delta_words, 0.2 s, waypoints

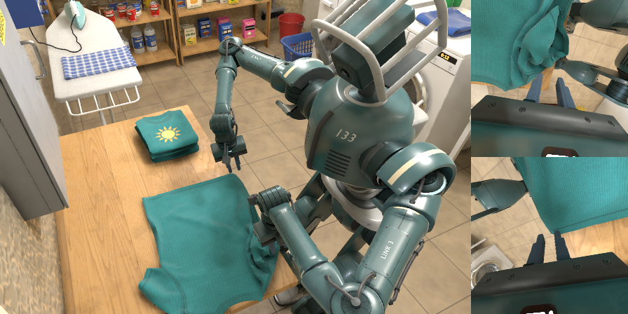R -8 877 901, 17 98 8, -96 19 -22, 20. L 115 849 564, 14 99 7, 90 -16 41, 27. Base. Camera 928, 0 68 74, 100 0 0

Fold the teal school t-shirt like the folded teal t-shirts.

R left 4 up 17 near 10 tipaway 2 cw 5 tipright 1 close 3 L right 0 B500500500
